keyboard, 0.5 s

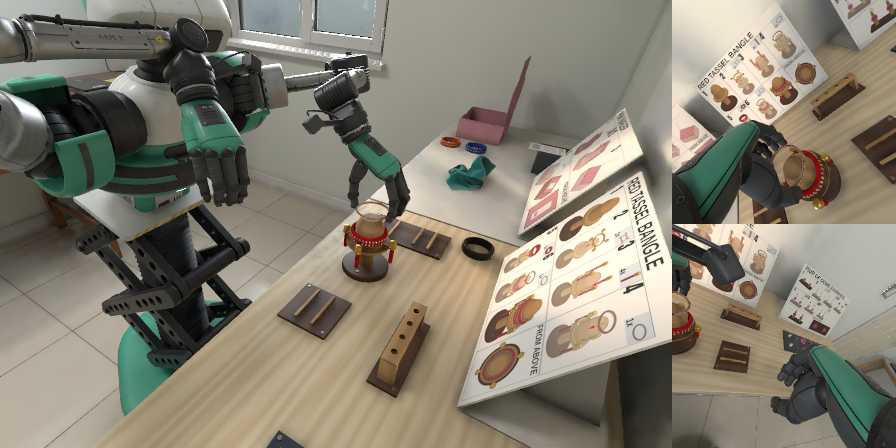R -151 280 511, 0 100 0, 57 0 -82, 23, tips 15 28 125, 21 66 125, 4 66 125, -13 67 122, -28 68 109. L 90 354 605, 0 100 1, -86 -1 52, 62, tips 15 -9 125, 21 -87 126, 4 -87 125, -13 -81 121, -28 -84 109. Base. Camera 503, 3 55 84, 100 -6 0

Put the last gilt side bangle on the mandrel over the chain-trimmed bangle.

L> a1 f2 x15
